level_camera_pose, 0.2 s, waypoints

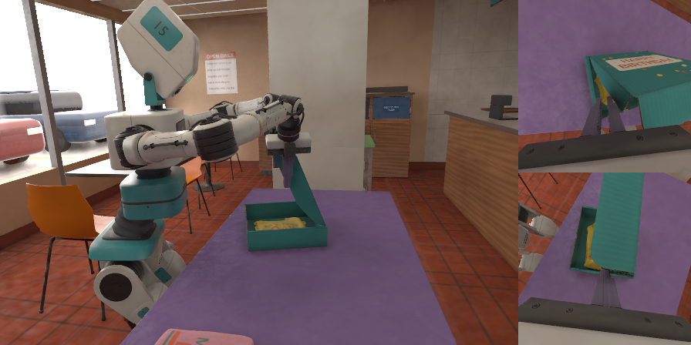R 77 300 1095, -2 94 34, 100 -1 7, 0. L 57 303 1384, 2 94 -34, 7 -34 -94, 13. Base. Camera 529, -1 23 97, 100 4 0
R519575524498594534600499507000 L514576596502594466507466406013 B500500500

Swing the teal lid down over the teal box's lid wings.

R517578524498594534600500507002 L512578596502594466507466406013
